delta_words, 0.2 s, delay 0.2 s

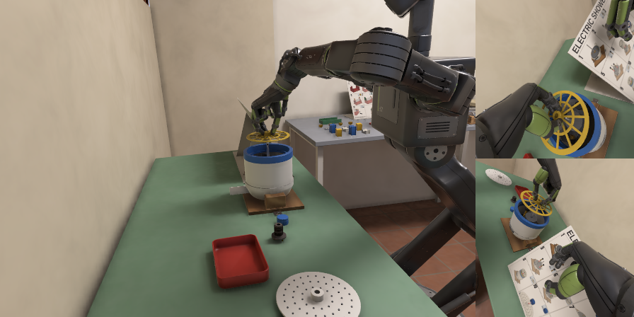R 140 226 1212, -1 100 0, -75 -1 -66, 32, tips 15 23 124, 24 70 126, 6 71 125, -10 41 66, -21 39 59. L 75 227 961, -1 100 0, 88 1 -47, 13, tips 15 -30 124, 24 -56 125, 7 -60 125, -10 -43 56, -22 -42 51. Base. Camera 457, -2 31 95, 100 7 0

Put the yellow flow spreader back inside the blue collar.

R right 0 open 1t500500500m500500500r500500500l500500500 L left 1 down 5 away 1 tipaway 0 close 13t502486496i499507497m499508497r500500500l500500501
